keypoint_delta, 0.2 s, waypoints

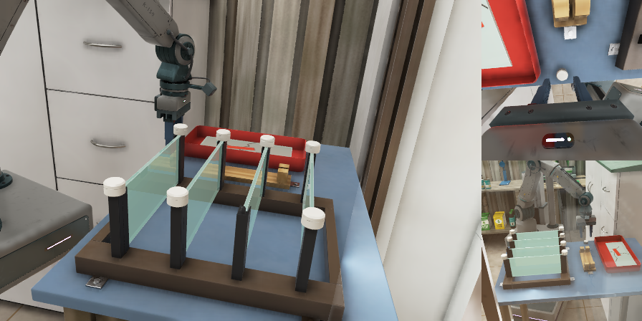R -141 318 879, 0 100 0, -17 0 -99, 46. Camera 375, 3 37 93, 100 -8 0

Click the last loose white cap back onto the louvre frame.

R500510500499500496501500505
